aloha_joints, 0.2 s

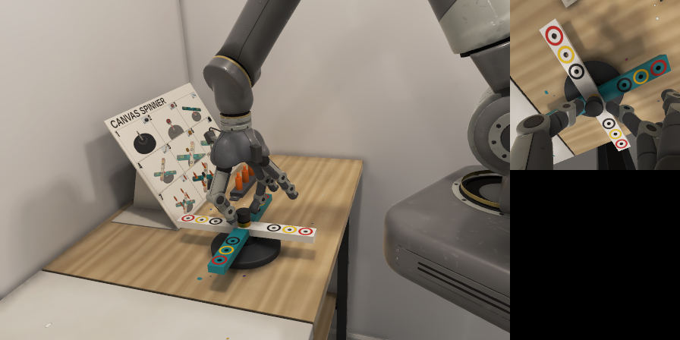R joints -21 23 1 120 -12 43 100, 484 172 99, 1 0 -100, 3 -100 0, 36, tips 0 -30 175, 30 112 167, 0 28 178, -30 114 166. Torso joints 758. Base. Camera -157 606 508, 74 -55 -39, -61 -79 -6
[-0.369, 0.399, 0.019, 2.092, -0.209, 0.749, 1.749, 0.23, 0.000, -0.030, 0.175, 0.030, 0.112, 0.167, 0.000, 0.028, 0.178, -0.030, 0.114, 0.166, 0.758, 0.000, 0.000, 0.000]

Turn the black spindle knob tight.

[-0.243, 0.405, 0.160, 2.092, -0.297, 0.751, 1.343, 0.24, 0.000, -0.031, 0.176, 0.030, 0.124, 0.158, 0.000, 0.029, 0.178, -0.030, 0.123, 0.159, 0.758, 0.000, 0.000, 0.000]
